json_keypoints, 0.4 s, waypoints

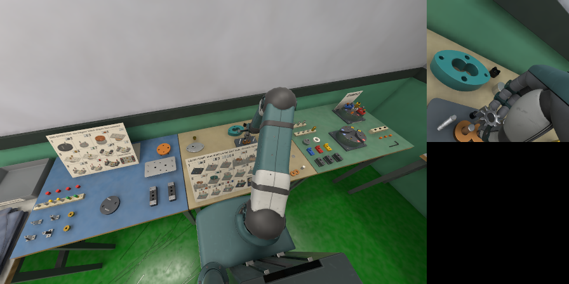R 612 -216 111, 1 1 -100, 92 -40 0, 24, tips 15 27 124, 21 66 125, 4 65 125. Base. Camera 13 158 900, 59 -12 -80, -20 -98 0
{"arm": {"points": [611.4, -216.6, 230.7, 592.0, -207.1, 110.6, 632.2, -224.6, 110.7], "thumb": [15.2, 26.6, 124.2], "index": [20.9, 66.1, 125.2], "middle": [3.8, 64.7, 125.0]}, "base": [0.0, 0.0, 0.000]}

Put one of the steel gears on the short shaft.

{"arm": {"points": [611.5, -216.6, 205.4, 599.0, -210.1, 85.4, 625.6, -221.6, 85.5], "thumb": [16.1, 39.1, 121.3], "index": [20.6, 58.2, 123.1], "middle": [4.0, 60.9, 123.8]}, "base": [-0.2, 0.0, 0.000]}
